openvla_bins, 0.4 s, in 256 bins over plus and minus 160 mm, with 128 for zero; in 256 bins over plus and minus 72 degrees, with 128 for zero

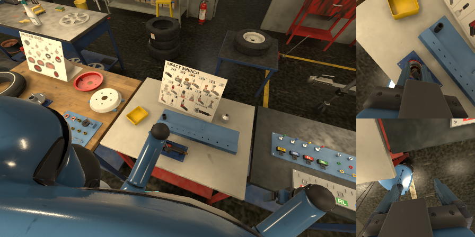R 440 372 655, -1 55 83, 94 29 -18, 94. L -107 91 823, -16 17 97, 94 -27 20, 29. Base. Camera 1724, 1 -55 -83

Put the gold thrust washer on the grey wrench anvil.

128 128 128 128 128 128 255 128 128 128 128 128 128 118 128 128 128
